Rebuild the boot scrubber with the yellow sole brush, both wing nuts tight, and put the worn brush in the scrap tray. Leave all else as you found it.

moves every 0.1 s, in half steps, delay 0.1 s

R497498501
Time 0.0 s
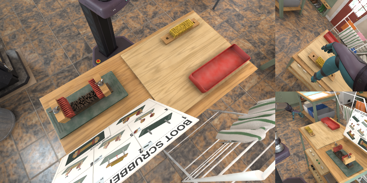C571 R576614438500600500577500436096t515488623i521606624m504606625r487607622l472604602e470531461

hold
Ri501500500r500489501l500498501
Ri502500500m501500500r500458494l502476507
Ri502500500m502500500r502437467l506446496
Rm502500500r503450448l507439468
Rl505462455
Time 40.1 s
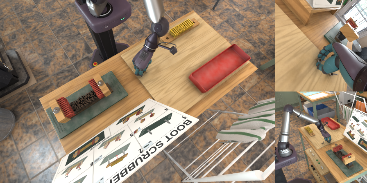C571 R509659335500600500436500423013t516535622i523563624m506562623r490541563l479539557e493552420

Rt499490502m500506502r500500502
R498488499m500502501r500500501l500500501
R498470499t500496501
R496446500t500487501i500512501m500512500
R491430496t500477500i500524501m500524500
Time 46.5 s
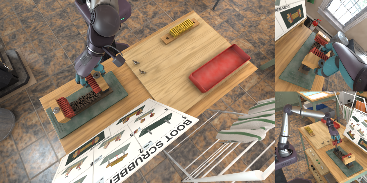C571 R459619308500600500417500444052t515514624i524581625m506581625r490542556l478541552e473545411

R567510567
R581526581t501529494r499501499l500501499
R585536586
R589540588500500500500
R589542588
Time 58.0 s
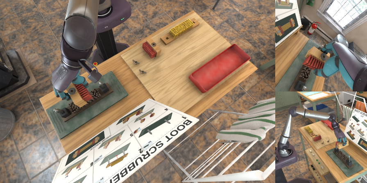C571 R446617295499600499418499443052t515511624i524578625m507578626r490543556l478542551e472548401

R620510565
R618514564
R618518564
R616522563
R618524564
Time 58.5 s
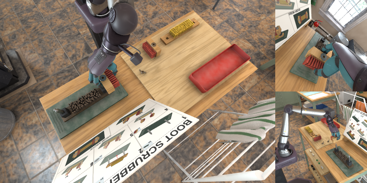C571 R472620309499600499418499443052t515511624i524578625m507578626r490543556l478542551e477546412

R616528563
R616528563
R615530562
R615530562
R615530562t503530494
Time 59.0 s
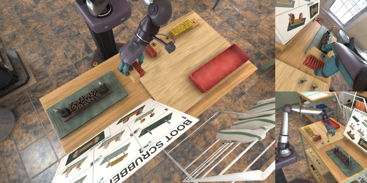C571 R498626323499600499418499443052t515511624i524578625m507578626r490543556l478542551e484547418

R616530563
R614530564
R613530561
R604538557
R592548549
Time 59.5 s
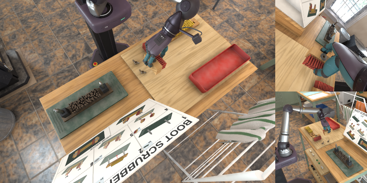C571 R524633337499600499418499443052t516511624i524578625m507578626r490543556l478542551e494552422

R564566537
R538578522
R512576510
R502562504
R497538501
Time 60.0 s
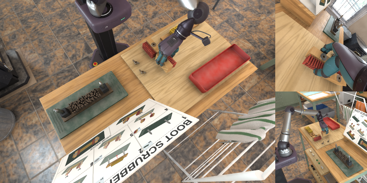C571 R537648345499600500418499443052t516511624i524578625m507577626r490543556l478542551e504560423

R497520501t501523496i499489498m499488497
Rt500508500i500496500m500496500
R497502501t500499500i500501500m500501500
Rt500497500i500503500m500503500
Rt500496500i500505500m500505500
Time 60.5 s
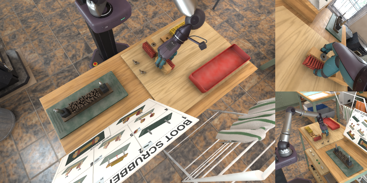C571 R537653345499600500418499443055t516509624i524578625m507578626r490543556l478542551e506562422

Rt500493500i500510500m500512500r500500503l501499504
Rt499496500m500509500r500499503l500499503
Rt499499500i500505500m500505499r500498507l501498506
Rt499502500r500499503l500500503
Rl500500503
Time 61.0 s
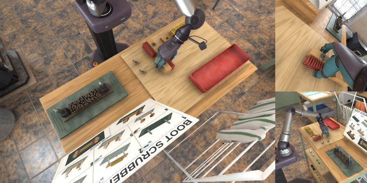C571 R538653345499600500418499443071t515503624i524589625m507589626r490541560l478540554e506562422

R496498500r500500502l500500502
Rr500500503
Rr500500502
Rr500500502l501500501
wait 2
R497478501r500499501l500499501
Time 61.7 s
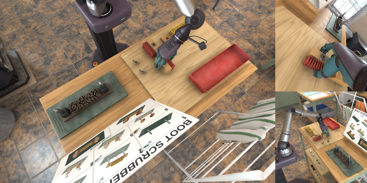C571 R537653345499600500418499443070t515505624i524589625m507589625r490541565l479540559e506562422

R496456500t500506500i499494500m500494500
R492434497500498500500t500503500i499499500m500498500
R486428496500494500500t500512500i499494500m500494500r500500498l500500498
R473438490500486500500t501523498i499489500m500490499r500500497l501500497
R459456486500476500500t502529495i499484499m499485498r500500497
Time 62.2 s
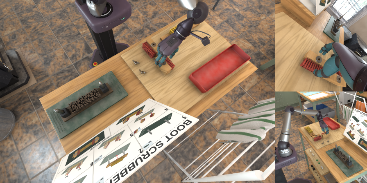C571 R536644344499600500419499442061t515510625i523586626m507585625r490540565l479539559e503558423

R441472477500468500500t500499500i501499500m500499500r500500502l500500502
R428478471500460500500t499487502i501503500m500503501r500500502l500500502
R422480466500458500500
R420480465500456500500r500500501
R422480466500454500500
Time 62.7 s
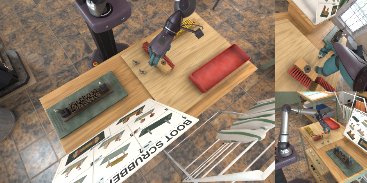C571 R525637339499600500435499424047t515517625i524578625m506579625r490540565l479539559e490549425

R419480467498454499500
R419480467498454499500
R419480467498456499500
R420480465500456500500
R420480465500456500500
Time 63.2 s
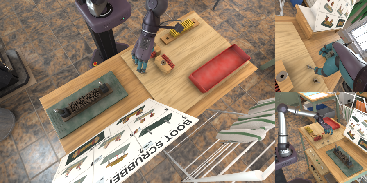C571 R508633331500600500465500406049t515515625i524579625m506579625r491540566l479539559e474542426

R419480467500454500500
R419480467500454500500
R419480467500454500500
R420480465500456500500
R419480467498456499500
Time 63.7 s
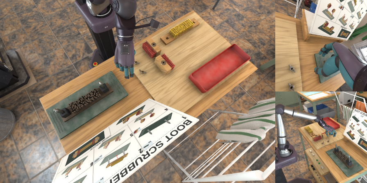C571 R491629323500600500498500400049t515515625i524579625m506579625r491540566l479539559e460539425

R419478467498454499500
R419478467498454499500
R420478465500454500500
R422480466500454500500
R423480467498454499500
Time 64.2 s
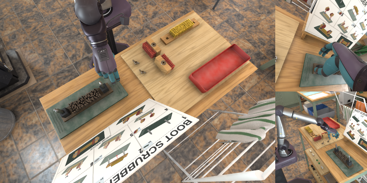C571 R474625315500600500531500405049t515515625i524579625m506579625r491540566l479539559e453538421

R435488472498460499500
R447496478498468499500
R465514487500480500500
R478526493500488500500
R491524499
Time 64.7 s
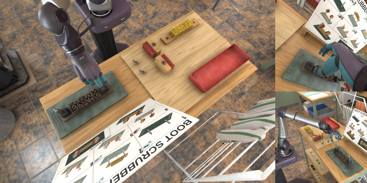C571 R461623309500600500556500417049t515515625i524579625m506579625r491540566l479539559e449540412

hold
hold
R499500502
hold
R499502502
R499518502
